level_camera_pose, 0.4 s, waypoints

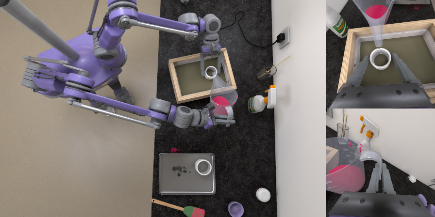R 306 967 75, 93 37 -2, 14 -41 -90, 7. L 245 1070 324, 13 71 -70, -98 0 -19, 70. Camera 1147, 1 99 13, 100 -1 0
R576742269593537498514459410007 L561767331513571430402500481070

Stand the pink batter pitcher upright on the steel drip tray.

R572742263591540506514482403000 L561767331513571430402500481073
